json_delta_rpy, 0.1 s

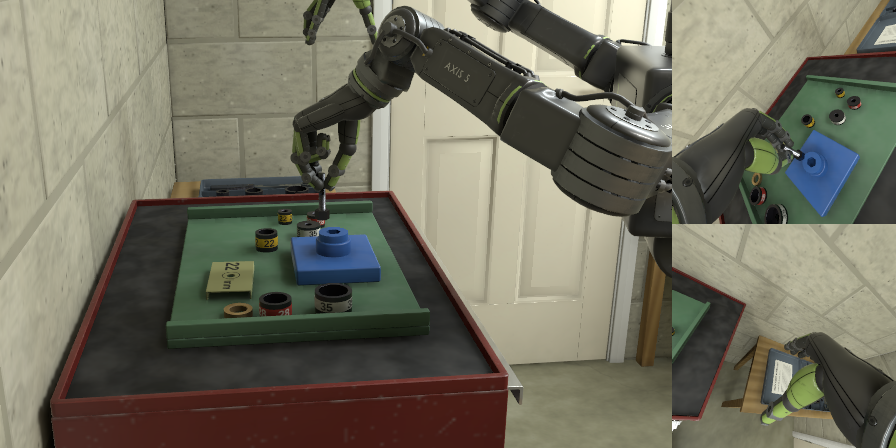R 563 -175 272, 0 0 -100, 100 0 0, 96, tips 15 -12 123, 21 106 124, 4 106 125, -13 107 122, -28 104 102. L 515 269 137, 7 -3 -100, -98 19 -7, 0, tips 15 -41 124, 24 -57 125, 6 -52 125, -10 -42 58, -22 -41 52. Base. Camera 324 1300 431, 16 -93 -32, -99 -17 0

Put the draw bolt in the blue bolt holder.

{"left": {"position": {"x": -1.4, "y": -0.7, "z": -1.7}, "rotation": {"roll": -0.2, "pitch": 0.6, "yaw": 0.2}, "index": {"index_x": -0.6, "index_y": 1.3, "index_z": -0.2}}}
